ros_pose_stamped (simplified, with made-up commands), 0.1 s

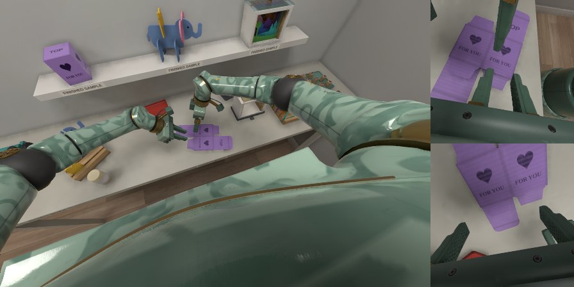R 507 -86 109, 2 25 -97, -91 41 9, 110. L 448 -4 109, -12 -64 -76, -98 18 1, 28. Camera 82 -22 685, 42 -16 -89, -35 -94 0
right_pose: {position: {x: 0.5072, y: -0.0864, z: 0.1088}, orientation: {x: -0.536, y: 0.835, z: 0.103, w: 0.078}}
right_gripper: {position: 0.1100}
left_pose: {position: {x: 0.4476, y: -0.0041, z: 0.1094}, orientation: {x: 0.601, y: -0.721, z: 0.219, w: 0.268}}
left_gripper: {position: 0.0280}

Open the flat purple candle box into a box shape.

right_pose: {position: {x: 0.5072, y: -0.0861, z: 0.0900}, orientation: {x: -0.536, y: 0.835, z: 0.103, w: 0.078}}
left_pose: {position: {x: 0.4477, y: -0.0040, z: 0.0905}, orientation: {x: 0.601, y: -0.721, z: 0.219, w: 0.268}}
